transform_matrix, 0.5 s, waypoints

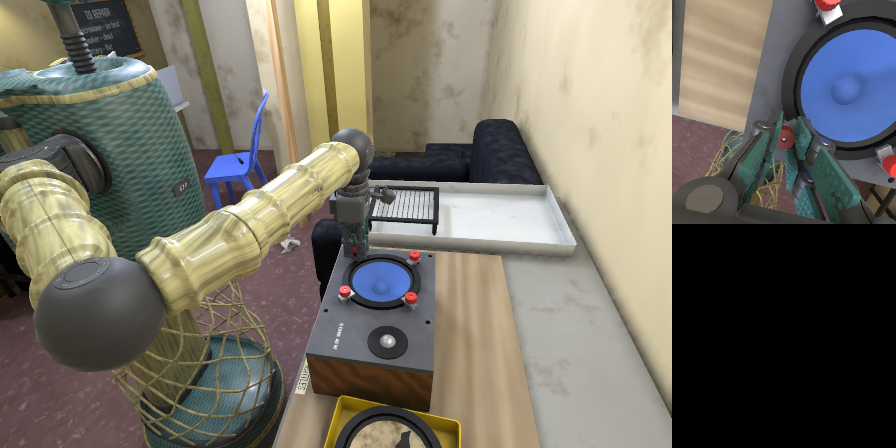R 651 -22 1033, -1 0 -100, 8 -100 0, 15. Base. Camera 854 -664 1551, -30 78 -56, 95 31 -8
matrix: 0.997 0.077 -0.007 0.651 0.077 -0.997 -0.001 -0.022 -0.007 0.001 -1.000 1.033; gripper: 0.015
base: 0.000 0.000 0.000

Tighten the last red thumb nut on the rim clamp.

matrix: 0.592 -0.806 -0.003 0.651 -0.806 -0.592 -0.004 -0.022 0.002 0.005 -1.000 1.033; gripper: 0.000
